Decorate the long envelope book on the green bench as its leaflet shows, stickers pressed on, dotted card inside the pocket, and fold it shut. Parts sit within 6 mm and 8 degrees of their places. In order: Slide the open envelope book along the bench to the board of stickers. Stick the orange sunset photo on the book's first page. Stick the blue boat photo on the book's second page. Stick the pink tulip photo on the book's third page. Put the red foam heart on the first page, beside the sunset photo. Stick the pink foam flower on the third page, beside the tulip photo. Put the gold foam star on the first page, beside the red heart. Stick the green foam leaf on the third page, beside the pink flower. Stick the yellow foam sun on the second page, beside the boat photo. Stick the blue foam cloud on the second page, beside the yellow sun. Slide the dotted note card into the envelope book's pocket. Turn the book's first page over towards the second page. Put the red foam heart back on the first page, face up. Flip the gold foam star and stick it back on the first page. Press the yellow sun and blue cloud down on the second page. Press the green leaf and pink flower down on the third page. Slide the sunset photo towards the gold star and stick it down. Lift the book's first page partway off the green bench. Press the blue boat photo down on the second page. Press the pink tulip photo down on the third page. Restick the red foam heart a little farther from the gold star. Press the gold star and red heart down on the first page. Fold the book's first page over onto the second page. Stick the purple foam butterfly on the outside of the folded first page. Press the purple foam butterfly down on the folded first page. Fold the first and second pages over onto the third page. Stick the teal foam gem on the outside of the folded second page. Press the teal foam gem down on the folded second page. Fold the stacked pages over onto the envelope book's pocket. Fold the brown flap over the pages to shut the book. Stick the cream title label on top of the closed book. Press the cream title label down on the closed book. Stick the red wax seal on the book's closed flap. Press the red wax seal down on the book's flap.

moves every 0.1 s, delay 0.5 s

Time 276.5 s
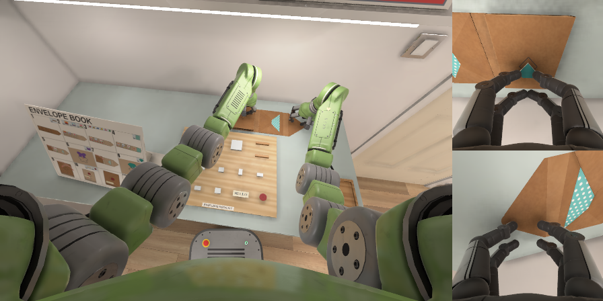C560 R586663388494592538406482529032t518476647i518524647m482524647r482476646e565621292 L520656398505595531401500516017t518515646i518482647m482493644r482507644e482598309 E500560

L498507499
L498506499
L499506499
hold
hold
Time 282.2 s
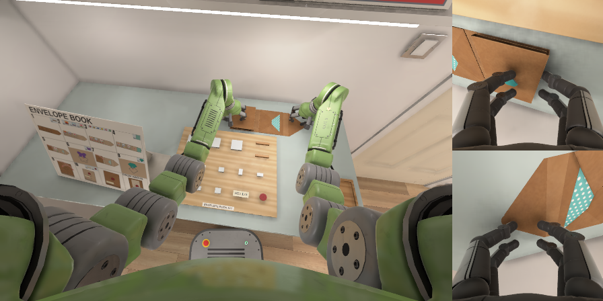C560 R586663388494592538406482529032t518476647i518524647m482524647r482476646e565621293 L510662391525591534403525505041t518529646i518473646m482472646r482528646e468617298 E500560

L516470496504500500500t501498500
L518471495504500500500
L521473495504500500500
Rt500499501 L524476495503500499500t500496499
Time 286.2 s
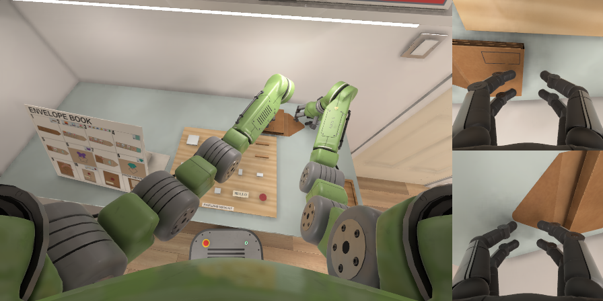C560 R591663387492592538406481527032t518476647i518524647m482524647r482476646e567620292 L535655384492593536401487510040t518528647i518472646m482472646r482528646e492600300 E500560

Li500498501
hold
R495502499 Li500497502
R493502499t501498501
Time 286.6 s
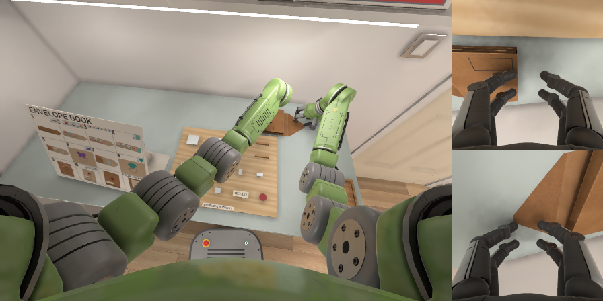C560 R591663387493592539406481527031t518477647i518524647m482524647r482476646e567621293 L534658384491593536401486510039t518528647i518473646m482472646r482528646e493601300 E500560

R493502499 Li500496502
R496501499
R497497499t500499500 Li500495502
R497490499
R494479499
R491471500t500502500 Li500494502
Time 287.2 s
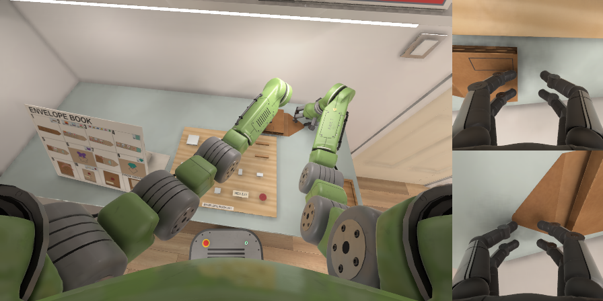C560 R590663387493592539406481527032t518476646i518524647m482524647r482476646e566621293 L534658384491593536401486510038t518528647i518474646m482472646r482528646e493601301 E500560

R486469501 Li500493502
R481470502t500503499
R476473503t500504499 L498501498
R473478504t500505499 L497497498i500492502
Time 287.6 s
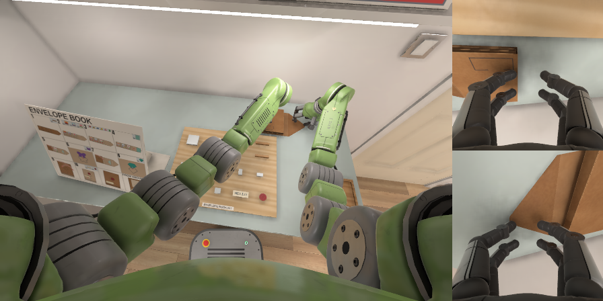C560 R589662387493592538406481527035t519474647i518524647m482524647r482476646e566620293 L534658384491593536401486510038t518528647i518474646m482472646r482528646e493601300 E500560

R469483504 L496491496i500492502
R467486504t500504499 L491485492500500500500
R466491504 L479486481498500498500i500502499
R465495503 L466491469496501496500i500505498
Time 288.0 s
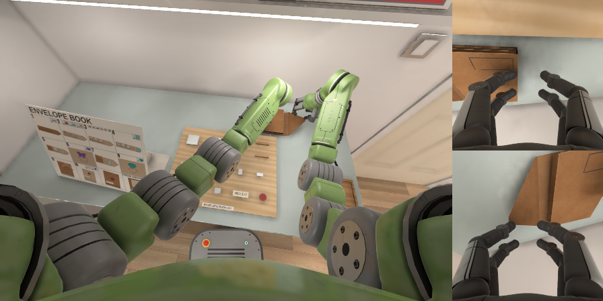C560 R583648388493592539406481527035t518473647i518524647m482524647r482476646e564617295 L534658384491593536401486510038t518528647i518474646m482472646r482528646e492601301 E500560

R465502503 L460495464495502495500
R467508504 L458496463495502496500
R471514504t501499500 L458497463495501496500
R476516503 L460498465495501496500i500501500
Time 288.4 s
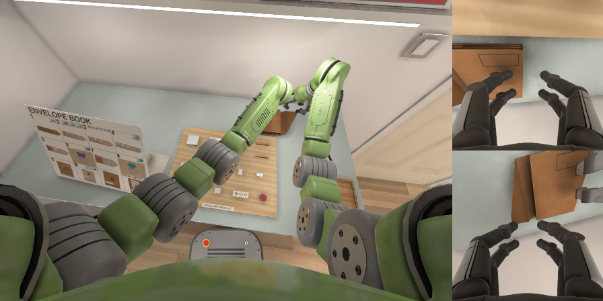C560 R572642389493592538406481527031t518477646i518524647m482524647r482476646e560616296 L532654382491593536401486510045t518528647i518467648m482472646r482528646e491603298 E500560

R483519501t501498501 L468501472495501497500
R490523500t500499501 L477503480496501498500
R498524499 L487503489
R503522498t499500500 L495501496
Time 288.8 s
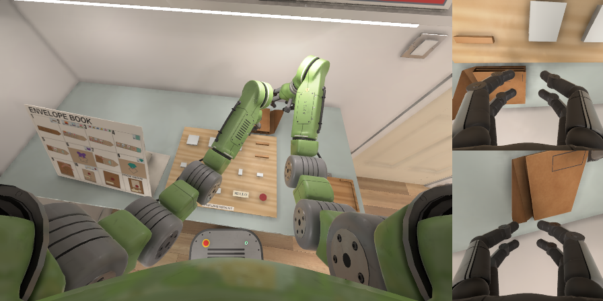C560 R557643392493592538406481527030t518478646i518524647m482524647r482476646e553617298 L516651367499595530401494513041t518528647i518471646m482472646r482528646e475619285 E500560

R504513499
hold
hold
R499499498
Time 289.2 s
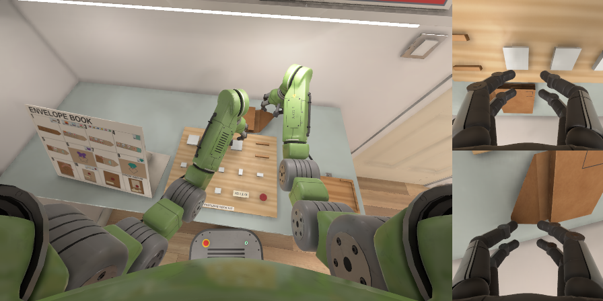C560 R551651393493592538406481527032t519476647i518524647m482524647r482476646e551619296 L505652357504597526401500515040t518528647i518472646m482472646r482528646e469623279 E500560

hold
hold
R499498499
hold
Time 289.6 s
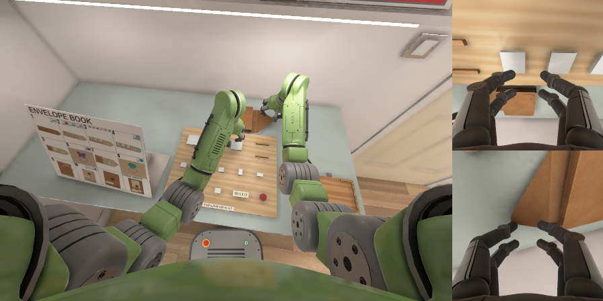C560 R552657393492592538406481527032t518476647i518524647m482524647r482476646e551621294 L503652356504597525401500515040t518528647i518472646m482472646r482528646e468623278 E500560

hold
R499499498
hold
hold
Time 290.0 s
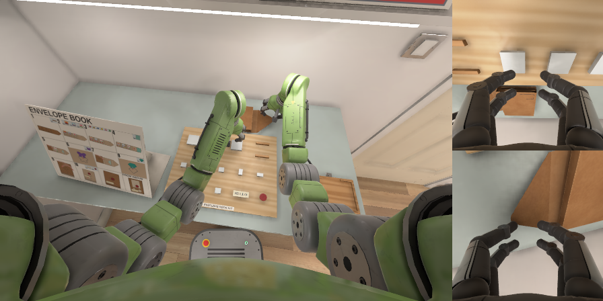C560 R552657393493592539406481527032t518476647i518524647m482524647r482476646e551621294 L503652356504597525401500515040t518528647i518472646m482472646r482528646e468623278 E500560

R500501499
R500502499
R500502499
hold
hold
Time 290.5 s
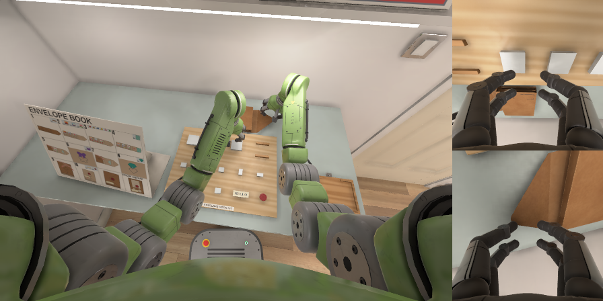C560 R552657392493592539406481527032t518476647i518524647m482524647r482476646e551621294 L503652356504597525401500515040t518528647i518472646m482472646r482528646e468623278 E500560

hold
L497500510501499501500
L495501522502499503500
L493501535504498504500
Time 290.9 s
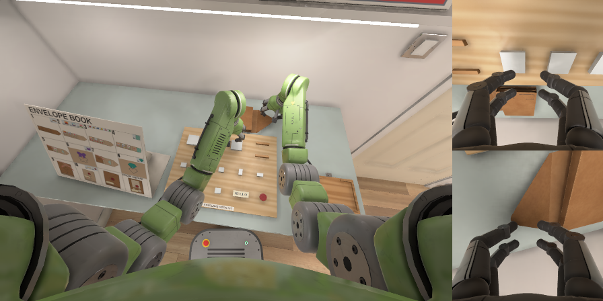C560 R552658392492592538406481527032t518476647i518524647m482524647r482476646e551622294 L503652356504597525401500515040t518528647i518472646m482472646r482528646e468623278 E500560

L492501544505498505500
L491501548506498506500
L491502547506498506500
L492504538506498504500
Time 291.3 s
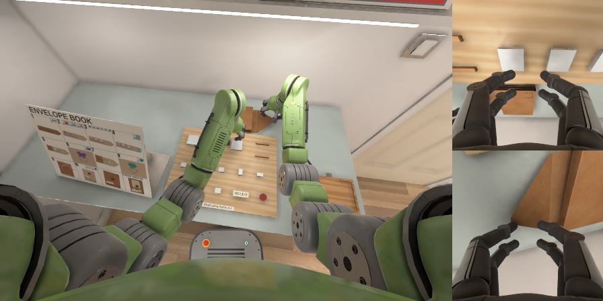C560 R552658392493592539406481527032t518476647i518524647m482524647r482476646e551622294 L503652359502597525401499514040t518528647i518472646m482472646r482528646e468623280 E500560

L494507526505499502500
L496510512503499501500
L498511503
L499508499
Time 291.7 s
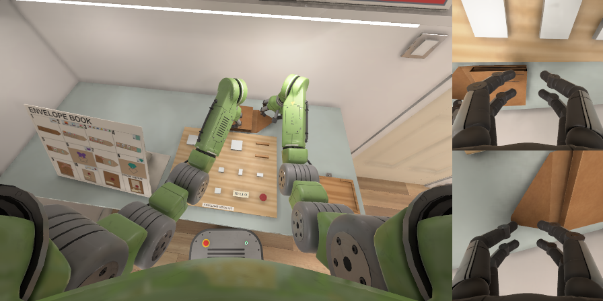C560 R552658392493592539406481527032t518476647i518524647m482524647r482476646e551622294 L499654378494595531401490511040t518528647i518472646m482472646r482528646e471618290 E500560

hold
Li500499501
hold
R498498500
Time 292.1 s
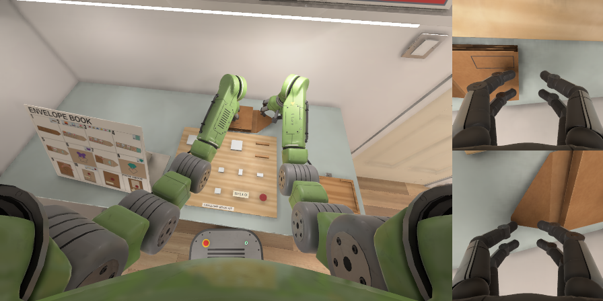C560 R552658392493592539406481527032t518476647i518524647m482524647r482476646e551622294 L497658388490593535401486508040t518528647i518472646m482472646r482528646e473615296 E500560

R495493499500499499500 Li500497502
R492486498
R488480499
R485476501 Li500496502
R481475502 Li500495502
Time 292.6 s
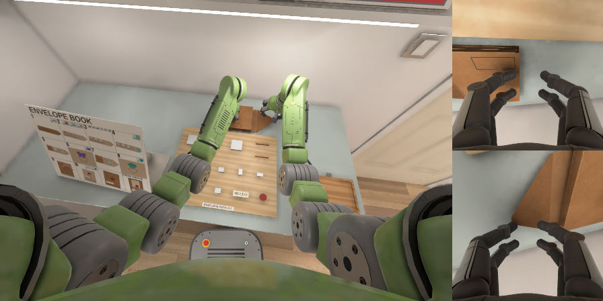C560 R552658392493592539406481527032t518476647i518524647m482524647r482476646e551622294 L498658388490593536401486509038t518528647i518474646m482472646r482528646e473615297 E500560

R478478502 Li500494502
R475482503
R472485503t501502499 Li500493502
R473490503t501503499
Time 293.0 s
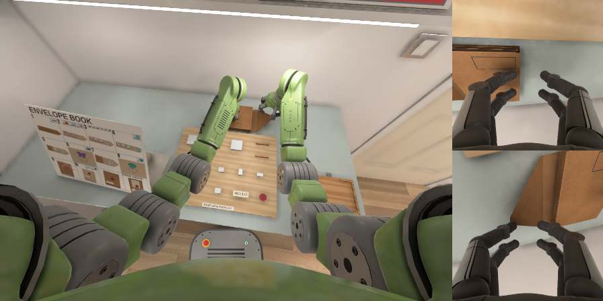C560 R547650393493592539405482526033t518475647i518524647m482524647r482476646e549619296 L497658388490593536401486509038t518528647i518474646m482472646r482528646e473615297 E500560

R476495502
R485499501 Li500492502
hold
Li500492502
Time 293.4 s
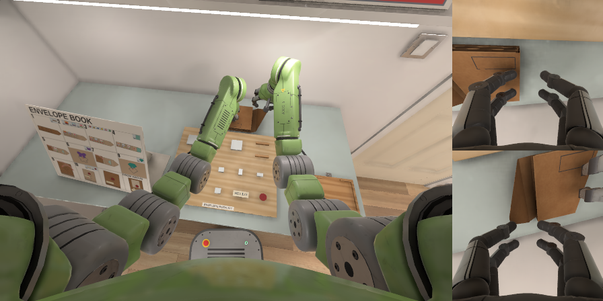C560 R539642394493592539405482527034t518475647i518524647m482524647r482476646e546616299 L497658389490593536401486509038t518528647i518474646m482472646r482528646e473615297 E500560

Rt500498501 Li500492502
Lt500502500i500489502m500497500r500502500
Rt500497501 L499501498t500508499i500482501m500492500r500508500
L499498498t500512499i500475500m500488500r500512500
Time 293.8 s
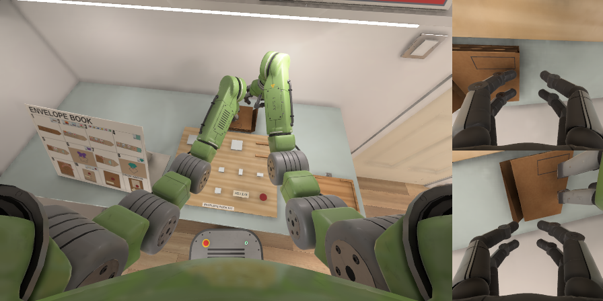C560 R531640395493592539405482526030t519478646i518524647m482524647r482476646e542614301 L498658388490593536401487509038t518528647i518474646m482472646r482528646e473615297 E500560

R500502499t500497501 L500492496t500509500i500475500
L500488490i500482499
Rt501497501 L500489477500501500500i500500499
R498501499 L500494463499501499500i500510500
R489501500t500497501 L500497455499501498500i500512500
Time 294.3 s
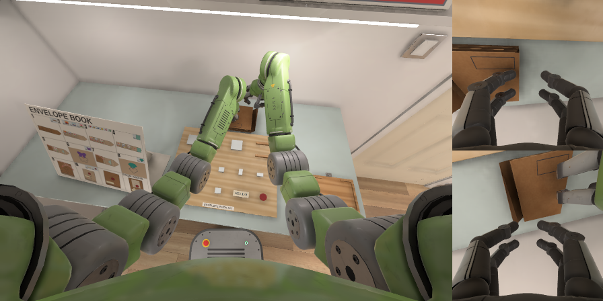C560 R531640395493592539405482526030t518478646i518524647m482524647r482476646e542614301 L497657388490593536401486509044t518531647i518471647m482470646r482530646e473615297 E500560

R478503501 L499498452499500498500
R471507503 L499499451498500498500
R469511503 L500499451498501498500
R473514503t500499501 L500499451498501498500
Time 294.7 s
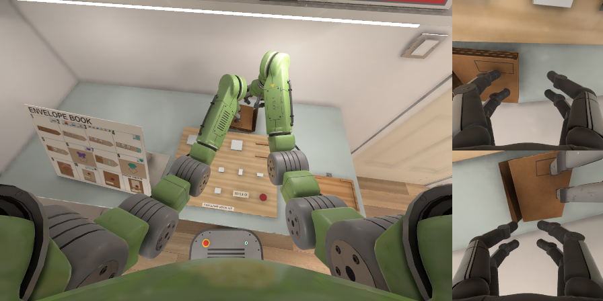C560 R531640395493592538405482526032t518477646i518524647m482524647r482476646e542614300 L497654383491593536401486509076t518540647i518448646m482460646r482540646e472616293 E500560

R478516502t500501500e494502500 L500499451498501498500e488505468
R484520501t500502500 L501499451498501498500
R491522500t500502499 L501499452498500498500
R499524499 L500499458498500499500
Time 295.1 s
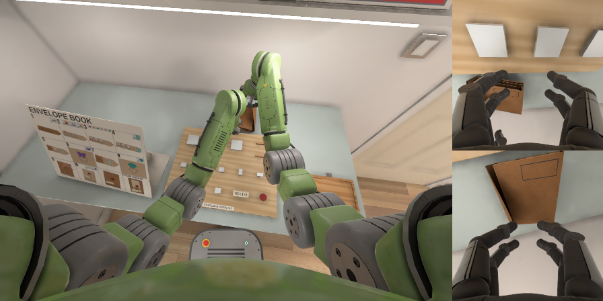C560 R523641396493592538405482526033t518475647i518524647m482524647r482476646e539613302 L498653364494593535401490510065t518540647i518459646m482460646r482540646e468624279 E500560

R504521499 L500499467498501499500
R504513498 L500500482
L500500494
hold
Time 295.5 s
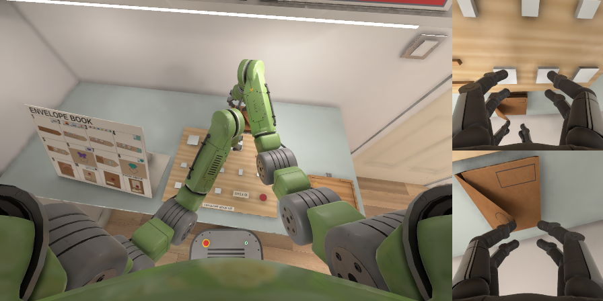C560 R514649397493592538405482527034t518475647i518524647m482524647r482476646e534614301 L498653344498594534401493512064t518540647i518459646m482460646r482540646e462629264 E500560

hold
hold
R500499499
L501500498
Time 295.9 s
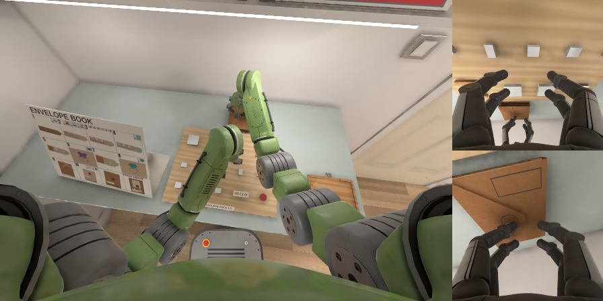C560 R514657397493592538405482527032t518476647i518524647m482524647r482476646e535617300 L498652330500595532401495513064t518540647i518459646m482460646r482540646e458630256 E500560

hold
hold
hold
R501492496
R504486490499499500500
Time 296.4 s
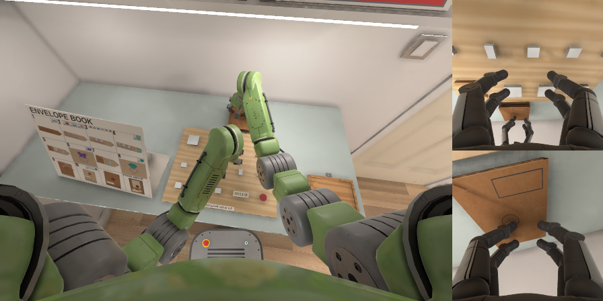C560 R514658397493592538405482526032t518476647i518524647m482524647r482476646e535617300 L498653330500595532401495513064t518540647i518459646m482460646r482540646e458630256 E500560

R512487476498498499500
R520493462497498497500 L501499497
R524497453496498496500 L506499487
R526498450496497496500 L512500476499500499500
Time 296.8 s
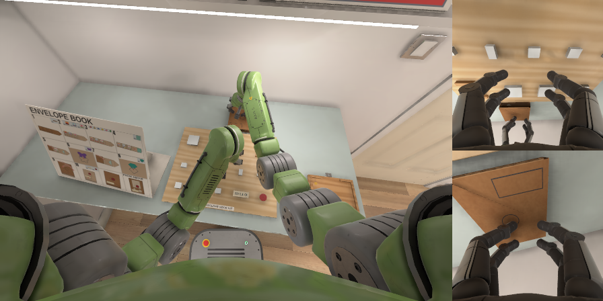C560 R514657397493592538405482526032t518476647i518524647m482524647r482476646e535617300 L498653330500595532401495513064t518540647i518459646m482460646r482540646e458630255 E500560

R526498450495497496500 L517501465
R525498451495498496500 L521501457499500498500
R525498451494498496500 L522502453499500498500
R525498450494497497500 L522503455498500498500
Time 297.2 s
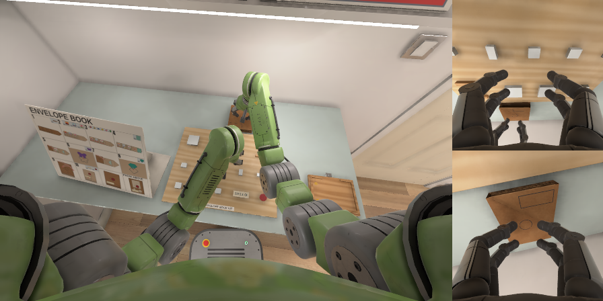C560 R520653385494593536404485524032t518476647i518524647m482524647r482476646e537621294 L499653329500595532401495513064t518540647i518459646m482460646r482540646e458630255 E500560

R525498451494497497500 L517508464
R525498451494498496500 L512513476499501499500
R525498451494498496500 L506515488
R524499453495497497500 L502514496499500499500
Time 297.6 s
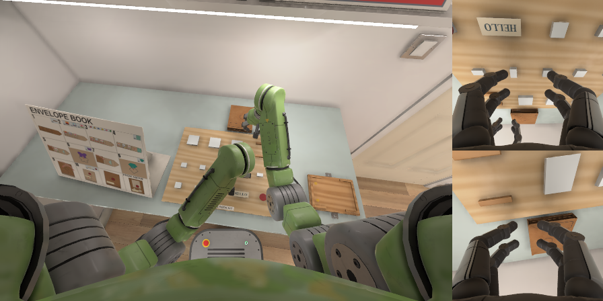C560 R531652365498595531403491521032t518476647i518524647m482524647r482476646e542627280 L506653314502595531401497513064t518540647i518459646m482460646r482540646e456630250 E500560

R520503460499498497500e504495459 Le498504499
R514506470502499497500 L499503499
R507505483
hold
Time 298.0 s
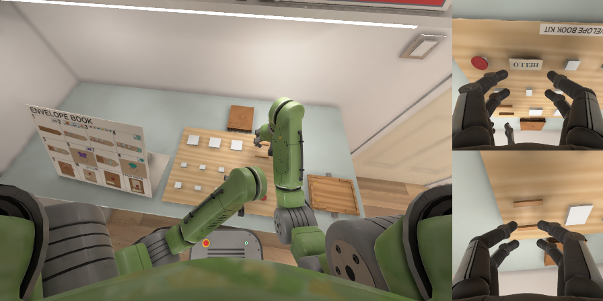C560 R543651342501597523402497518032t518476647i518524647m482524647r482476646e547629261 L513658301503595530401499514064t518540647i518459646m482460646r482540646e453633246 E500560

hold
hold
hold
R500499499 L500499499
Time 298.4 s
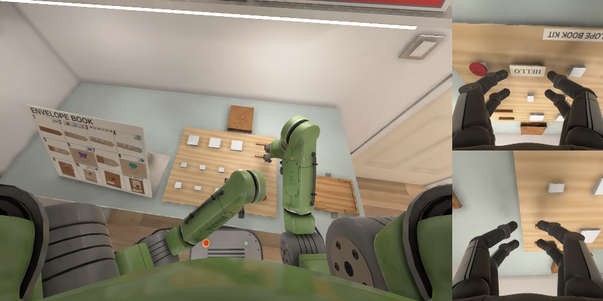C560 R549653329504597525401500515032t518476647i518524647m482524647r482476646e548629247 L513661301504596529401500513064t518540647i518459646m482460646r482540646e452634246 E500560

Lt500494500i500506500m500506500r500494500
L500500500501500500500t500489500i500511500m500511500r500489500
L500501500t500488500i500512500m500512500r500488500
Lt500489500i500512500m500512500r500488500
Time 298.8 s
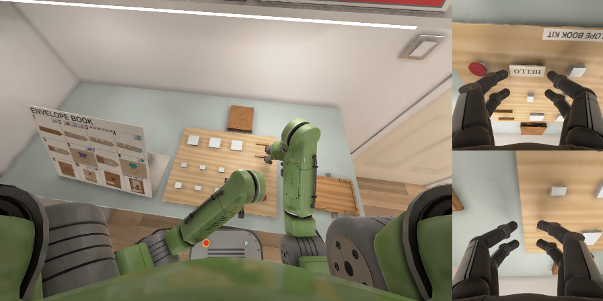C560 R549653329504597524401500515032t518476647i518524647m482524647r482476646e548629246 L513661301504596529401500513064t518540647i518459646m482460646r482540646e452634246 E500560

L500500499t500494500i500505500m500505500r500495500
Lt500498500i500501500m500505500r500495500
Lt500496498i500505499m500503499r500497499
Lt500492498i500510498m500508498r500493498
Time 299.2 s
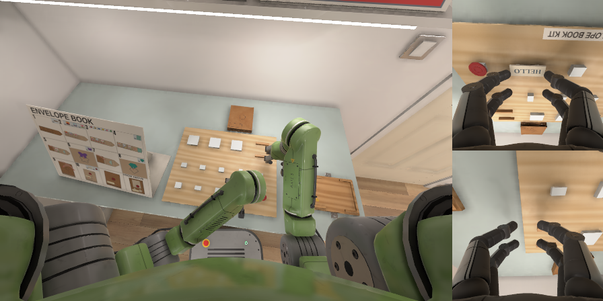C560 R549653329504597524401500515032t518476647i518524647m482524647r482476646e548629247 L513661301504595530401499513050t518532647i518466646m482467647r482533646e452634246 E500560

Lt500491497i500512497m500508497r500492497
Lm500506498r500494498
hold
Lt500491498r500499500
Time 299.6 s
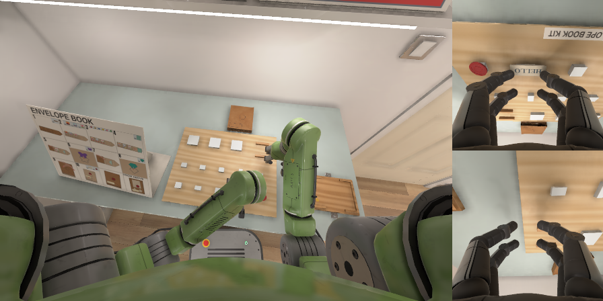C560 R550653329504597524401500515032t518476647i518524647m482524647r482476646e548629247 L513661301504595530401500513042t518527647i518470647m482475646r482525646e452634246 E500560

hold
hold
L499500499
L499499499
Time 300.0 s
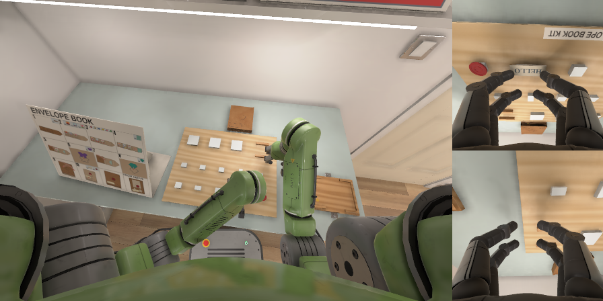C560 R549653329504597524401500515032t518476647i518524647m482524647r482476646e548629247 L513661301504595530401500513042t518527647i518470647m482483644r482517644e452634246 E500560

hold
L500497499
L500492500
L500485501
L499483512
L499488531
L499493547
L498496553500501500500
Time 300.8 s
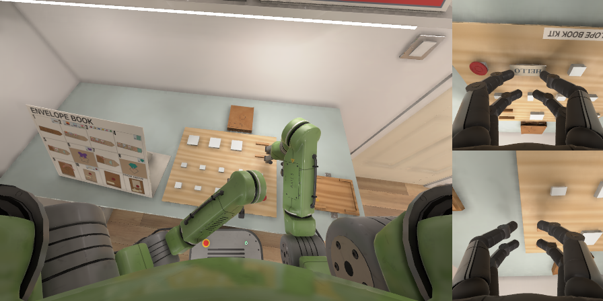C560 R549653329504597524401500515032t518476647i518524647m482524647r482476646e548629247 L513660301504595530401500513041t518527647i518470647m482483644r482517644e452634246 E500560

L498498553
L498499553
L498498553
L498497553
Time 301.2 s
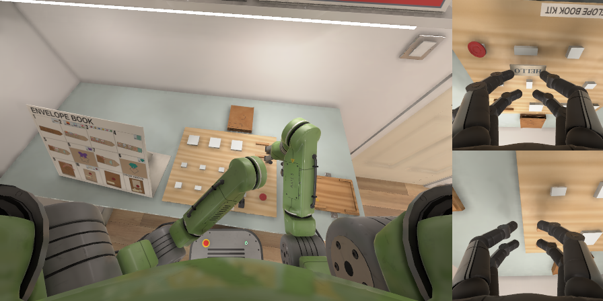C560 R550653329504597524401500515032t518476647i518524647m482524647r482476646e548629247 L513654313504596529401500513041t518527647i518470647m482483644r482517644e459632252 E500560

R494499495498499500500 L498498553
R483500489494499500500 L498498553
R476500477492499500500 L498498553
R475501462493499500500 L498497553
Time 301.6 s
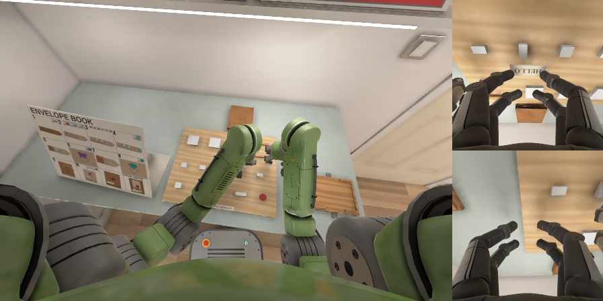C560 R549653329504597524401500515032t518476647i518524647m482524647r482476646e548629246 L512654336504596528401500514041t518527647i518470647m482483644r482517644e466629265 E500560

R478501451e508485457 L498497552501501499500e505491521
R483501445e506489470 L498498550e507477536
R487505449502500501500e517500452 L498501542
R491512459505500502500 L499507530501500500500
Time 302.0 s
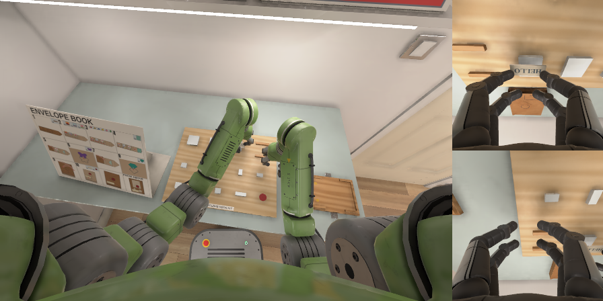C560 R545653326504598519401501514032t518476647i518524647m482524647r482476646e547628246 L512653356503596528401499514041t518527647i518470647m482483644r482517644e471626276 E500560

R494516473504500502500 L500509516
R497515488 L501504506
R499512497 Lt500493498i500510498m500498501r500502501
R499506499 Lt500495499i500507499m500495502r500505502
